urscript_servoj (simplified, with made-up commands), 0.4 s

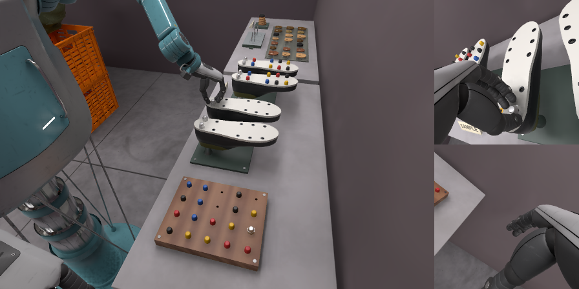R joints 29 35 -29 137 24 -107 46, 407 -196 240, 0 0 -100, 100 0 0, 96, tips 15 -12 123, 21 106 124, 4 106 125. L joints 41 87 -74 124 24 -66 105, 358 456 125, 0 0 -100, -72 -69 0, 19, tips 15 -30 124, 23 -64 125, 6 -64 125. Torso joints 401. Base. Camera 627 -218 586, -26 68 -68, 94 34 -1
right: servoj([0.5148, 0.6062, -0.5089, 2.3898, 0.4241, -1.8624, 0.8039])
right: rq_move(0)
right: set_thumb([0.015, -0.012, 0.123])
right: set_index([0.021, 0.106, 0.124])
right: set_middle([0.004, 0.106, 0.125])
left: servoj([0.7171, 1.5098, -1.2839, 2.1601, 0.4273, -1.1566, 1.8346])
left: rq_move(206)
left: set_thumb([0.015, -0.030, 0.124])
left: set_index([0.023, -0.064, 0.125])
left: set_middle([0.006, -0.064, 0.125])
set_torso([0.401])
set_base([0.000, 0.000, 0.0000])

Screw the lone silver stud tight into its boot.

right: servoj([0.5152, 0.6062, -0.5084, 2.3858, 0.4250, -1.8597, 0.8024])
left: servoj([0.7382, 1.3962, -1.2405, 2.1258, 0.5137, -1.4332, 2.0320])
left: rq_move(207)
left: set_middle([0.006, -0.063, 0.125])
set_base([0.000, 0.000, -0.0001])
